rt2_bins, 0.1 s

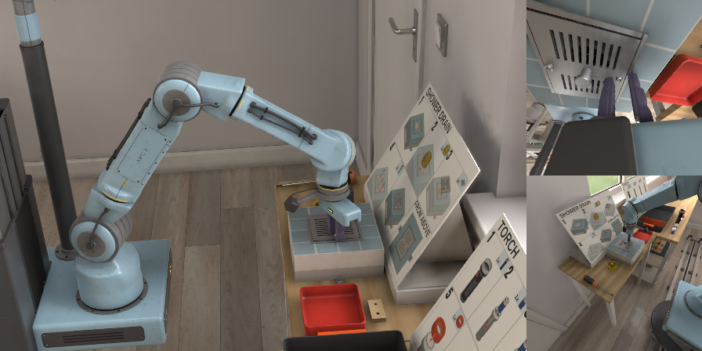R 571 -85 89, 1 0 -100, 43 -90 0, 18. Base. Camera 404 -1583 1078, 1 87 -49, 100 -5 -5

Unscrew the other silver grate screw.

0 130 128 128 128 129 87 190 128 128 128
